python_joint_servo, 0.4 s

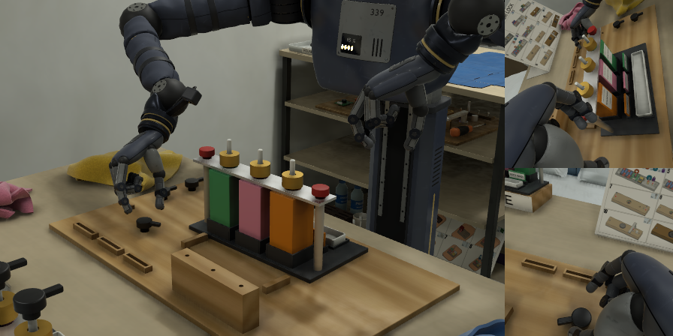R joints 77 48 -99 104 24 -45 110, 619 -142 859, 24 43 -87, 96 -26 14, 29, tips 15 16 124, 15 77 125, 6 43 74, -10 40 66, -21 40 60. L joints 103 67 -94 101 119 -67 -39, 500 260 1027, 0 0 -100, -34 94 0, 42, tips 15 -18 124, 24 -75 125, 6 -75 125, -10 -40 66, -21 -39 60. Torso joints 651. Base. Camera 1445 732 1371, -74 -57 -35, -61 79 0
right.servo_j([1.342, 0.838, -1.726, 1.818, 0.427, -0.785, 1.925])
right.gripper.move(0.029)
right.move_thumb(0.015, 0.016, 0.124)
right.move_index(0.015, 0.077, 0.125)
right.move_middle(0.006, 0.043, 0.074)
right.move_ring(-0.010, 0.040, 0.066)
right.move_little(-0.021, 0.040, 0.060)
left.servo_j([1.800, 1.166, -1.645, 1.764, 2.080, -1.171, -0.682])
left.gripper.move(0.042)
left.move_thumb(0.015, -0.018, 0.124)
left.move_index(0.024, -0.075, 0.125)
left.move_middle(0.006, -0.075, 0.125)
left.move_ring(-0.010, -0.040, 0.066)
left.move_little(-0.021, -0.039, 0.060)
torso.move(0.651)
base.move(0.000, 0.000, 0.000)

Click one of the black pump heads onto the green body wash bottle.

right.servo_j([1.608, 0.705, -1.961, 1.694, 0.858, -0.732, 1.319])
right.move_middle(0.006, 0.044, 0.073)
right.move_little(-0.022, 0.039, 0.060)
left.move_middle(0.005, -0.076, 0.125)
